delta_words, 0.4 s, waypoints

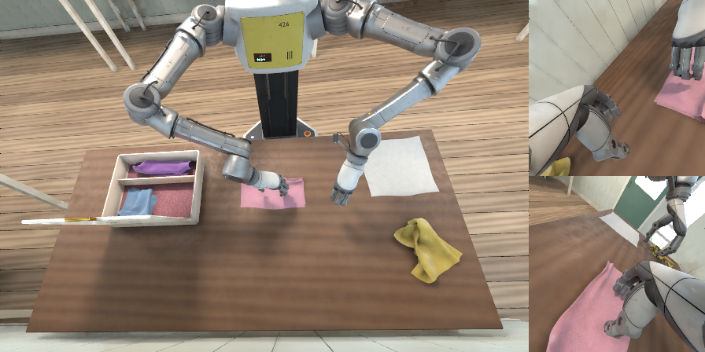R -55 959 415, -1 100 -1, 100 1 0, 58, tips 13 14 134, 25 88 135, 7 88 135, -11 89 131. L 191 896 370, 0 100 0, 41 0 91, 53, tips 13 -17 134, 25 -85 135, 6 -86 136, -11 -86 132. Base. Camera 999, -8 89 44, 100 9 0

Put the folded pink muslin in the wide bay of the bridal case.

R down 22 ccw 1 open 1t500500500i500500500m500500500r500500500 L right 1 up 1 near 1 open 1t500500500i500500500m500500500r500500500 B500500500
